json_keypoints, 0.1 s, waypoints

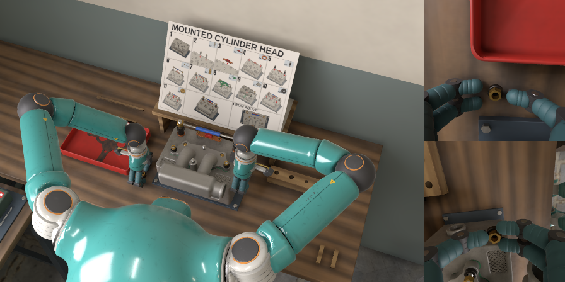R 383 -146 147, 1 0 -100, -99 15 -1, 9, tips 0 -15 129, 12 10 131, -12 12 131. L 411 202 1, 0 0 -100, 100 -9 0, 27, tips 0 23 130, 12 -21 130, -12 -21 131. Base. Camera -427 -299 1531, 55 17 -82, 27 -96 -2
{"right": {"points": [382.4, -146.6, 267.5, 397.8, -148.5, 147.6, 368.7, -144.2, 147.4], "thumb": [0.0, -15.4, 129.2], "index": [11.5, 10.4, 130.5], "middle": [-11.5, 11.7, 130.8]}, "left": {"points": [411.0, 202.1, 121.2, 434.4, 200.1, 1.2, 387.4, 204.3, 1.2], "thumb": [0.0, 23.0, 129.7], "index": [11.5, -21.2, 130.3], "middle": [-11.5, -21.3, 130.8]}, "base": [0.0, 0.0, 0.000]}

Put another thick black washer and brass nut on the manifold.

{"right": {"points": [384.9, -103.3, 327.1, 394.2, -108.8, 207.1, 377.2, -98.4, 207.0], "thumb": [0.0, -9.5, 126.1], "index": [11.5, 6.5, 128.5], "middle": [-11.5, 5.7, 127.8]}, "left": {"points": [410.8, 202.3, 122.0, 435.2, 200.0, 2.2, 387.8, 204.5, 1.9], "index": [11.5, -21.5, 131.2], "middle": [-11.5, -21.4, 130.7]}, "base": [0.0, 0.1, 0.000]}
